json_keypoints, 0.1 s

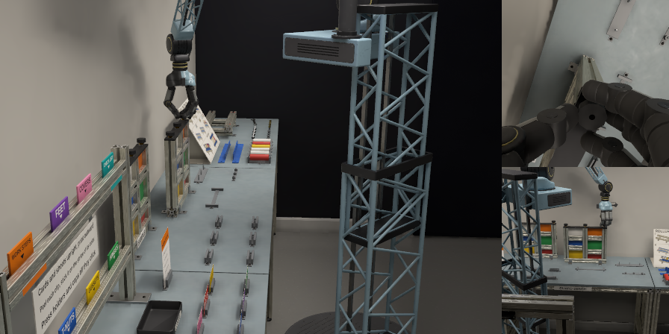R 756 203 1106, -1 -1 -100, -45 -89 1, 25, tips 0 -18 175, 30 6 174, 0 30 180, -30 6 173. Base. Camera -1246 1716 1621, 70 -66 -28, -69 -73 1
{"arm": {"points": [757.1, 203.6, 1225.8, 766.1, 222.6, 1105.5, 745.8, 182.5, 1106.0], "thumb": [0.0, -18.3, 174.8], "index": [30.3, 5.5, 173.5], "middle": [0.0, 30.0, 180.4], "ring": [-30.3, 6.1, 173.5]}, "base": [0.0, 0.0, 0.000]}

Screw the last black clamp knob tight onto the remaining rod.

{"arm": {"points": [757.2, 203.2, 1225.3, 766.6, 223.1, 1105.1, 745.4, 181.9, 1105.5], "thumb": [0.0, -18.6, 174.6], "index": [30.3, 7.7, 173.6], "middle": [0.0, 30.3, 180.2], "ring": [-30.3, 8.3, 173.5]}}
